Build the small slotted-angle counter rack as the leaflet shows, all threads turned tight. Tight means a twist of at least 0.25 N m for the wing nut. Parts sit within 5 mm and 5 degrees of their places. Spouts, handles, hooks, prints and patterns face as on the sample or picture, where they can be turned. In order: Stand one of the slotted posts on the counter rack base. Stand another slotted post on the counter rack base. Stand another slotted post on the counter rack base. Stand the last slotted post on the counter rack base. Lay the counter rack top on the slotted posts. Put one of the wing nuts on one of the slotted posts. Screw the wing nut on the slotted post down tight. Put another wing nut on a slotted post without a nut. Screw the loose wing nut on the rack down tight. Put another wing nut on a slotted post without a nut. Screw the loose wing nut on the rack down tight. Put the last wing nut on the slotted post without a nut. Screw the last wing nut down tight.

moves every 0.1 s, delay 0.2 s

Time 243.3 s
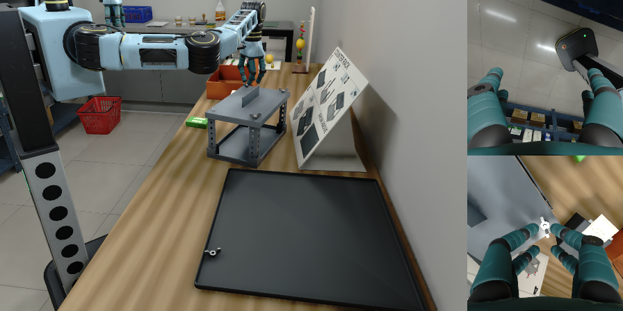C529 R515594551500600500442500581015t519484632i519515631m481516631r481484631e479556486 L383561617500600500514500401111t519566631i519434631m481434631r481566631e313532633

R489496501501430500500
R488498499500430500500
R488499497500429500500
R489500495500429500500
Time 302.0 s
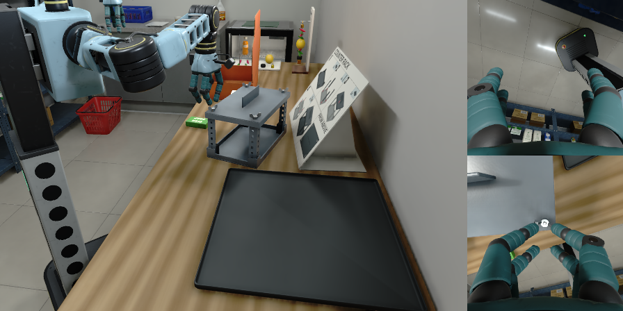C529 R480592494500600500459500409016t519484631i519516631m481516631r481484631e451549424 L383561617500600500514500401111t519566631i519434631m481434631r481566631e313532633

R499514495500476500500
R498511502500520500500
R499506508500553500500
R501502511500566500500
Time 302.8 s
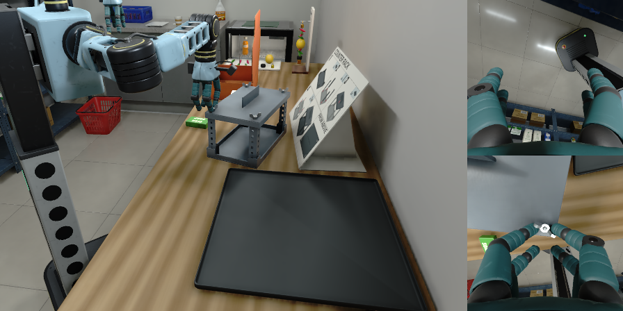C529 R480597494500600500460500408016t519484631i519516631m481516631r481484631e451549424 L383561617500600500514500401111t519566631i519434631m481434631r481566631e313532633

R509499504500571500500
R510500502500570500500
R510500499500570499500
R510500497500570499500t499500499i500499500
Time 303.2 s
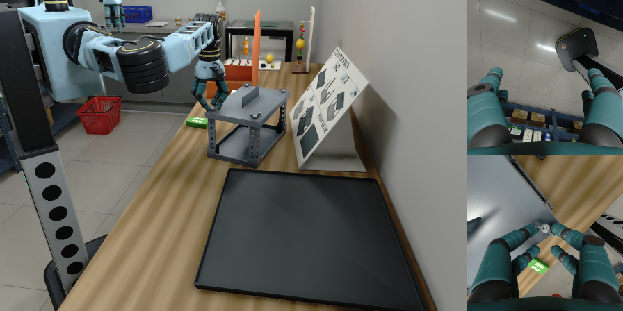C529 R483597497500600500405500468017t519484631i519517631m481516631r481484631e454551426 L383561617500600500514500401111t519566631i519434631m481434631r481566631e313532633

R510499495500571499500
R508499493500571500500
R507499491500571500500
R505500490500570500500t501501500i500495499m500497499r500504499
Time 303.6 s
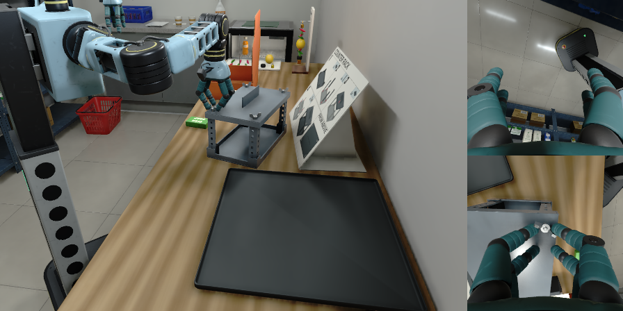C529 R487597496500600500412500548017t518484631i519517631m481516631r481484631e455551427 L383561617500600500514500401111t519566631i519434631m481434631r481566631e313532633

R503500489500570499500t501505498i500490496m500491497r500509497
R501499489500567499500t501509497i500485494m500486495r500514494
R500499492500548499500e495499496
Rt500505499i500490497m500494498r500506498e498501498
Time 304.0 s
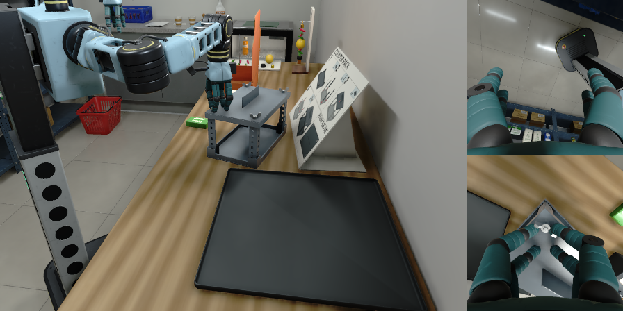C529 R489597493500600499476500597015t518484630i519516631m481514630r481487630e454550426 L383561617500600500514500401111t519566631i519434631m481434631r481566631e313532633

Rt500502500i500494498m500500501r500500501
Rt500499501i500498500m500504502r500496502
hold
R499500499i500498499m500504501
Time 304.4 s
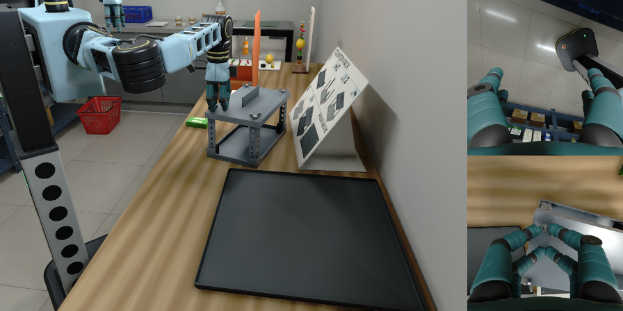C529 R489597491500600499518501598008t519488629i519512630m481507628r481493627e452550425 L383561617500600500514500401111t519566631i519434631m481434631r481566631e313532633

R499499501500488500500t500499500i500499499m500504501r500497501
R499496505500466500500i501500500r500497501
R498493508500446500500i501500500m500503501
R497491510500434501500t500497501i500503501m500504502r500495502
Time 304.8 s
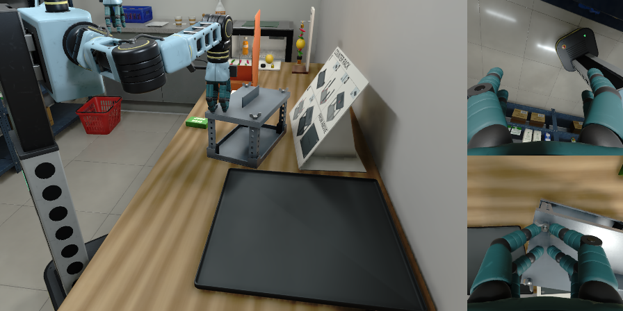C529 R489597491500600499515501599011t519487630i519514630m481511629r481490629e452550425 L383561617500600500514500401111t519566631i519434631m481434631r481566631e313532633

R495490509500430501500t500498501m500504501
R492489509500430500500t500498501
R490490507500430500500i500501500
R489493506500430500500
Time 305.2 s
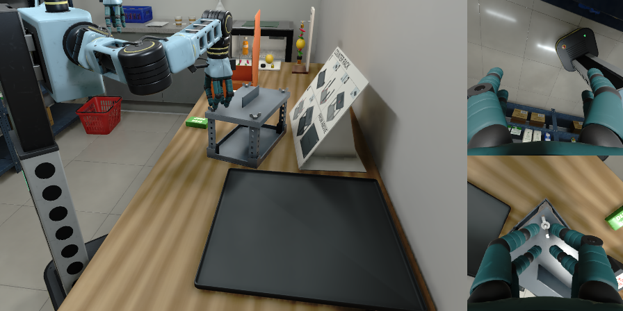C529 R489594494500600500449500586014t519485631i519515631m481515631r481486631e455551427 L383561617500600500514500401111t519566631i519434631m481434631r481566631e313532633

R488496503500429500500
R488498501500429500500
R488499498500429500500
R489499496500430500500
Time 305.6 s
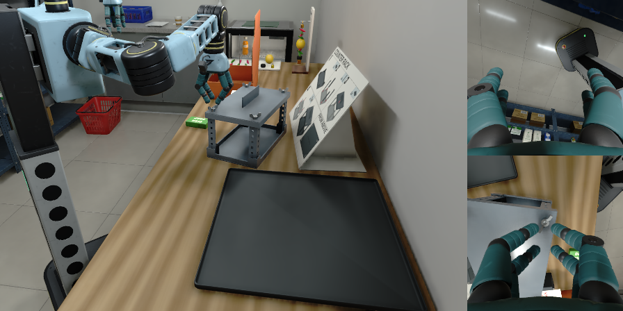C529 R486592497500600500405500531016t519484631i519516631m481516631r481485631e456551428 L383561617500600500514500401111t519566631i519434631m481434631r481566631e313532633

R490499494500430500500
R491499492500430500500
R492500491500429500500e491498492
R494501489499429500500e490498492
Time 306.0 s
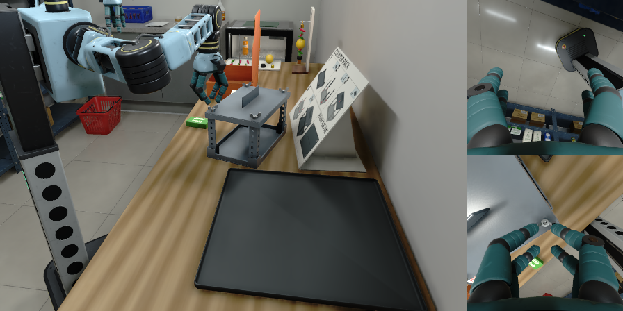C529 R482591496501600500413500450016t519484631i519516631m481516631r481484631e454550426 L383561617500600500514500401111t519566631i519434631m481434631r481566631e313532633

R496505489500429500500e490500493
R499511488500430501500
R499514492500455501500
R499513499500498500500
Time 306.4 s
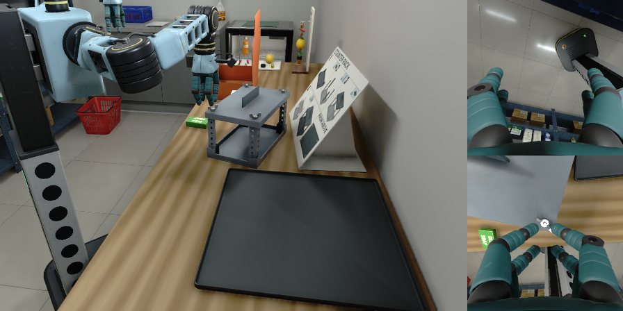C529 R480592493501600500478500402016t519484631i519516631m481516631r481484631e450549423 L383561617500600500514500401111t519566631i519434631m481434631r481566631e313532633

R499509506500538499500
R499505510500561499500
R501501511500569500500
R503500510500571500500
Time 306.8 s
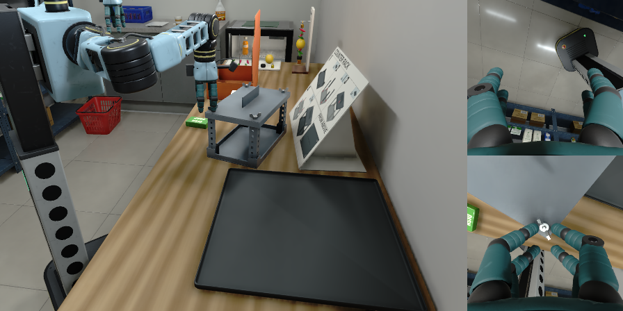C529 R480596491500600500517500401016t519484631i519516631m481516631r481484631e449549422 L383561616500600500514500401111t519566631i519434631m481434631r481566631e313532633

R506499508500571500500
R507500507500571500500
R509499505500570499500
R510499503500570499500
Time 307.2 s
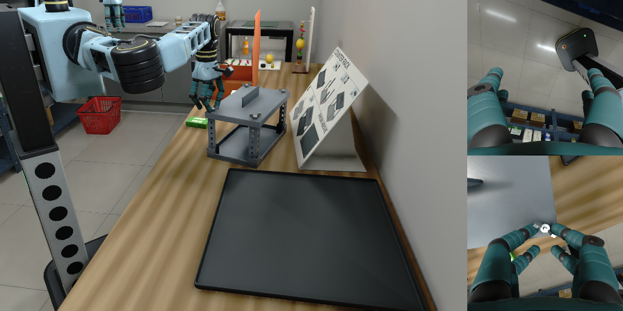C529 R481597495500600500442500419017t519484631i519516631m481516631r481484631e452550425 L383561617500600500514500401111t519566631i519434631m481434631r481566631e313532633

R510499501500571499500
R510500498500571500500
R510499496500571500500
R509499494500570500500t500501499i500499500
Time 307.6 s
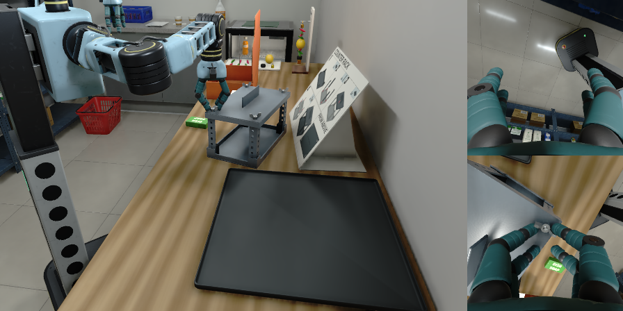C529 R485597497500600500400500498017t519484631i519517631m481516631r481484631e455551427 L383561617500600500514500401111t519566631i519434631m481434631r481566631e313532633

R507499492500570499500
R506500491500571499500i500498500
R504499490500571499500
R502499489500571500500i500497499
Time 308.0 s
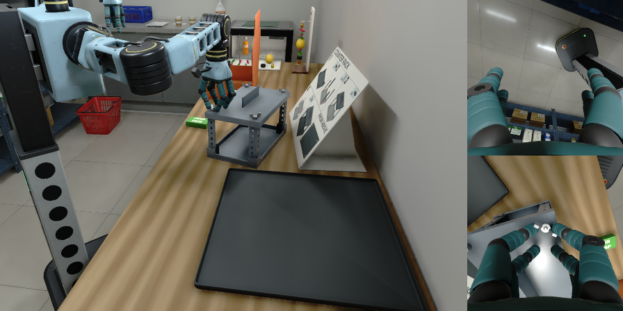C529 R488597495500600500431500573018t518484631i519517631m481516631r481484631e455551427 L383561617500600500514500401111t519566631i519434631m481434631r481566631e313532633

R501500490500558500500
R500500494500537500500t501502500i500496499
hold
Rt502503500
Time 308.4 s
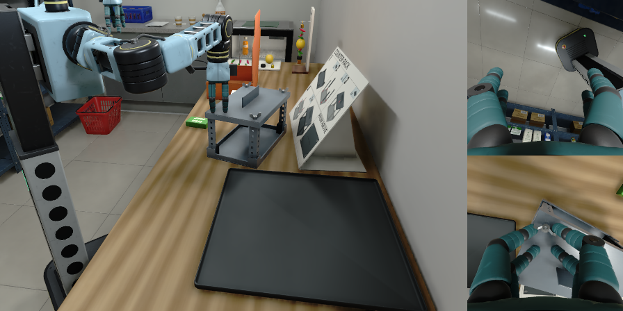C529 R489597492500600500504500600019t518483631i519518632m481516631r481484631e453550425 L382561617500600500514500401111t519566631i519434631m481434631r481566631e313532633

Ri500496499
Ri500495499
hold
R500499500500497500500t502504499i500495498
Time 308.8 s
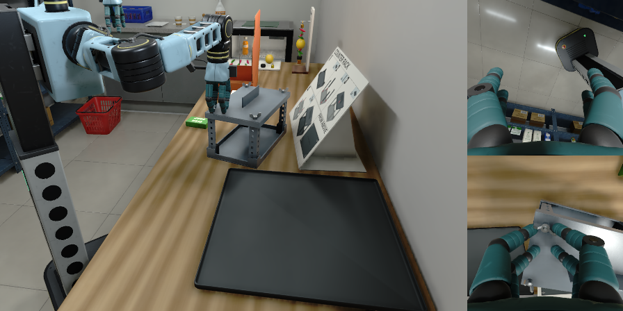C529 R489597491500600500518500598019t518483632i519517632m481516631r481484631e452549425 L382561617500600500514500401111t519566631i519434631m481434631r481566631e313532633

R500497503500478500500
R500495506500455500500i500494498
R498492509500439500500
R496489510500432500500t501503499i500495498
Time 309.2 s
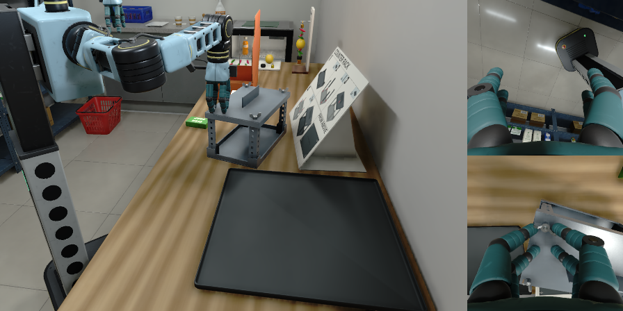C529 R489597492500600499511501599018t519483632i519517632m481516631r481484631e453550425 L383561617500600500514500401111t519566631i519434631m481434631r481566631e313532633

R493489509500430500500t499499500
R491489508500430500500t499498500i500501500
R490492506500430500500i500503501
R489494505500430500500t499498500i500504501
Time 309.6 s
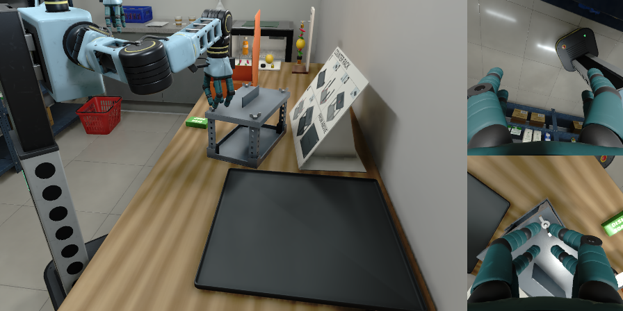C529 R488594495500600499440501580009t520487631i519512630m481516631r481484631e455551427 L383561617500600500514500401111t519566631i519434631m481434631r481566631e313532633

R488497502500430501500i500503501
R488498500500429501500
R488499497500429500500
R488499495500429500500
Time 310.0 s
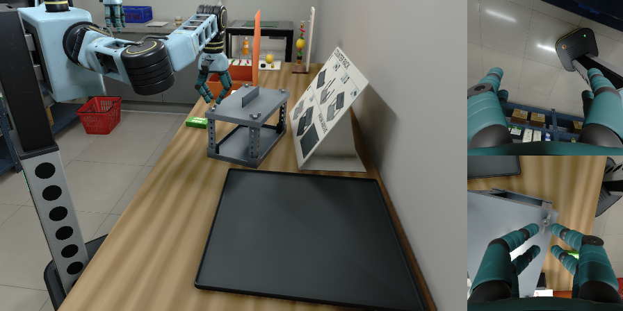C529 R485592497500600500401500511015t519484631i519515630m481516631r481484631e456551428 L383561617500600500514500401111t519566631i519434631m481434631r481566631e313532633

R489500493500430500500
R491500491500430500500
R494501490500430500500e489496491
R496502489500429500500
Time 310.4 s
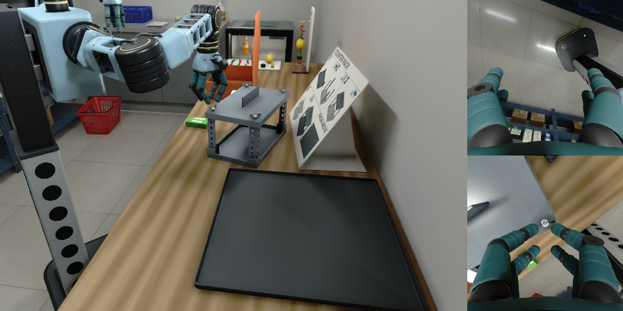C529 R481591495500600500425500433016t518484631i519516631m481516631r481484631e453549426 L383561617500600500514500401111t519566631i519434631m481434631r481566631e313532633

R498507489500429501500
R499513489500434501500
R499514493
R499511497500487500500
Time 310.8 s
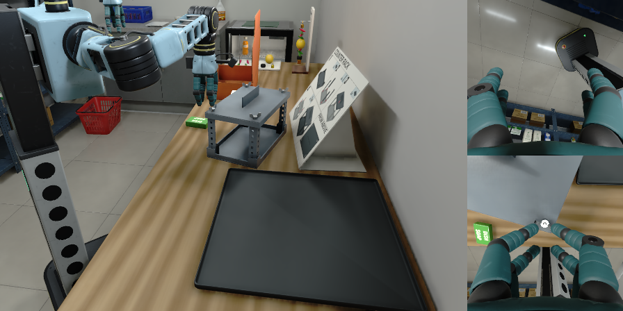C529 R480592492500600500499500400016t518484631i519516631m481516631r481484631e449548423 L383561617500600500514500401111t519566631i519434631m481434631r481566631e313532633

R499506502500517499500
R498503505500536499500
R499501507500546499500
R499500508500550500500
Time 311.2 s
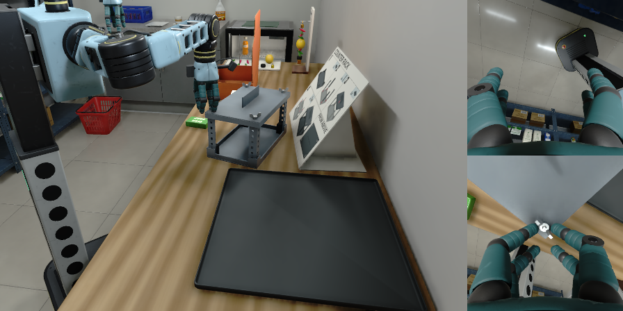C529 R480596491500600500531500405016t518484631i519516631m481516631r481484631e448547422 L383561616500600500514500401111t519566631i519434631m481434631r481566631e313532633

R501499508500551500500
R502500507500548500500t501501500
R501500505500534500500
R500500502500519500500t502502500
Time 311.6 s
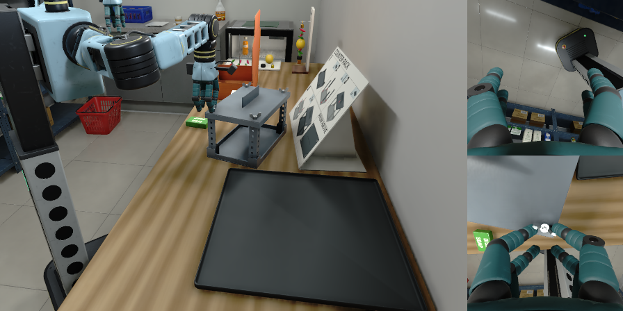C529 R480597493500600500479500402018t517483631i519517631m481516631r481484631e450548423 L382561617500600500514500401111t519566631i519434631m481434631r481566631e313532633

Ri500497500
Rt502502500
hold
Rt503503500i500496499
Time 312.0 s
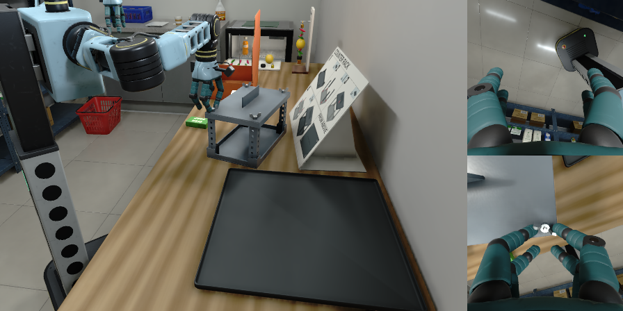C529 R481597495500600499446500416019t517483631i519518631m481516631r481484631e452549424 L383561616500600500514500401111t519566631i519434631m481434631r481566631e313532633

R498498498500492500500t503490500i500509499m500512500r500488500
R497494496500476500500t503476499i500522498m500522500r500478500
R497488494500462500500t503473498i500526498m500520500r500479500
R497481492500454500500t501482498i500518499
